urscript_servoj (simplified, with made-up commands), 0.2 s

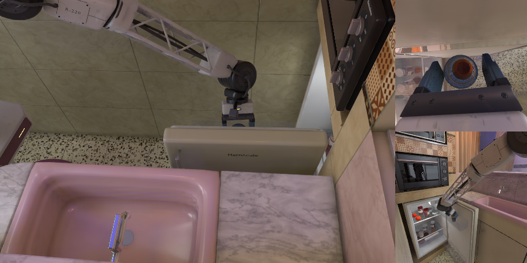R joints -19 30 38 66 -45 59 122, 983 216 32, 17 -59 -79, -96 -27 0, 74. Camera 1078 -391 1011, -19 50 -84, 96 25 -7
servoj([-0.3372, 0.5169, 0.6611, 1.1435, -0.7900, 1.0341, 2.1291])
rq_move(55)

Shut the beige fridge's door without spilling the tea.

servoj([-0.3408, 0.4692, 0.6518, 1.1708, -0.7802, 1.0160, 2.0606])
rq_move(164)
